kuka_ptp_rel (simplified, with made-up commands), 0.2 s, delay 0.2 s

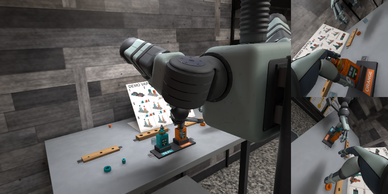R joints 145 46 1 117 1 -27 -103, 414 -250 134, 1 0 -100, 26 97 0, 78, tips 13 -6 104, 20 85 105, 6 84 105, -9 34 55. L joints 110 1 41 125 17 60 -27, 411 -49 75, 25 -17 -95, -79 54 -30, 78, tips 12 6 104, 20 -85 106, 5 -85 105, -9 -34 55. Torso joints 806. Base. Camera -240 497 451, 85 -48 -24, -50 -86 -7

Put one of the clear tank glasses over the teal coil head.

R: PTP_REL {A1 -0.22, A2 3.44, A3 -2.62, A4 -2.27, A5 -0.16, A6 2.98, A7 2.44}
R: GRIP(62.5)
R: SET_thumb({thumb_x 0.0, thumb_y 7.5, thumb_z 0.1})
R: SET_index({index_x 0.0, index_y -6.6, index_z 0.1})
R: SET_middle({middle_x 0.0, middle_y -6.3, middle_z 0.0})
L: PTP_REL {A1 5.39, A2 1.85, A3 5.09, A4 3.09, A5 8.75, A6 -4.04, A7 7.18}
L: GRIP(64.0)
L: SET_thumb({thumb_x -0.8, thumb_y -6.5, thumb_z 0.1})
L: SET_index({index_x 0.1, index_y 6.6, index_z 0.1})
L: SET_middle({middle_x 0.1, middle_y 7.4, middle_z 0.1})
